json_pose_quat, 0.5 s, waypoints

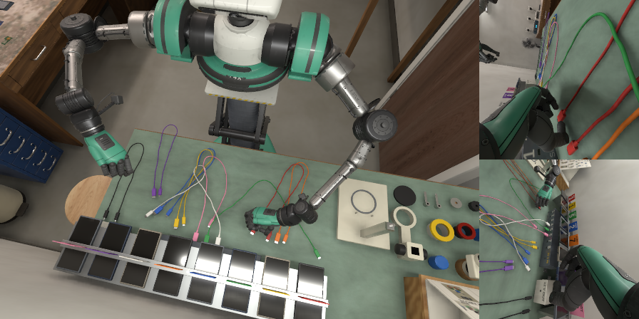R 478 -283 234, 34 -16 -93, 43 91 0, 14, tips 17 26 107, 17 67 108, 6 43 74, -10 40 66, -21 39 60. L 527 151 7, 52 -23 -82, 34 94 -5, 15, tips 17 -26 107, 17 -68 108, 6 -44 75, -10 -40 66, -21 -39 60. Base. Camera 673 130 909, -41 -9 -91, -20 98 0
{"right": {"position": [0.478, -0.283, 0.234], "rotation": [0.189, 0.214, 0.958, -0.041], "gripper": 0.014, "thumb": [0.017, 0.026, 0.107], "index": [0.017, 0.067, 0.108], "middle": [0.006, 0.043, 0.074], "ring": [-0.010, 0.040, 0.066], "little": [-0.021, 0.039, 0.060]}, "left": {"position": [0.527, 0.151, 0.007], "rotation": [0.288, 0.158, 0.942, -0.073], "gripper": 0.015, "thumb": [0.017, -0.026, 0.107], "index": [0.017, -0.068, 0.108], "middle": [0.006, -0.044, 0.075], "ring": [-0.010, -0.040, 0.066], "little": [-0.021, -0.039, 0.060]}, "base": [0.000, 0.000, 0.000]}

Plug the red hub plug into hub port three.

{"right": {"thumb": [0.017, 0.027, 0.107], "index": [0.017, 0.068, 0.108]}, "left": {"position": [0.527, 0.152, -0.005], "rotation": [0.289, 0.158, 0.942, -0.073], "thumb": [0.018, -0.026, 0.107], "middle": [0.006, -0.044, 0.074], "little": [-0.021, -0.039, 0.059]}}
